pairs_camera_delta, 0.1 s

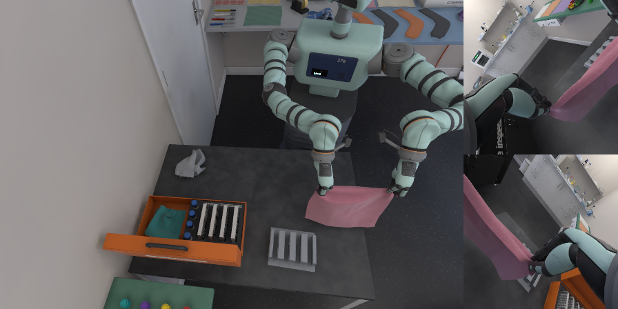R 286 113 843, 7 59 81, -6 81 -58, 0, tips 12 29 105, 17 40 105, 4 39 105. L 478 108 796, 7 59 81, 21 -80 56, 0, tips 11 -36 104, 19 -40 105, 2 -40 105. Base. Camera 1010, -8 -59 -80

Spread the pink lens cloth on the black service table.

R: position x=-2 y=-2 z=+1 rotation rx=+0.0 ry=+0.1 rz=-0.1 grip=+1 thumb thumb_x=+3 thumb_y=+23 thumb_z=-9 index index_x=-2 index_y=-14 index_z=-7 middle middle_x=+0 middle_y=-6 middle_z=-4 | L: position x=-2 y=-3 z=+0 rotation rx=+0.0 ry=+0.2 rz=-0.1 thumb thumb_x=+4 thumb_y=-21 thumb_z=-9 index index_x=-3 index_y=+15 index_z=-8 middle middle_x=+2 middle_y=+6 middle_z=-3 | base forward=+4 left=+10 turn_left=+0.7
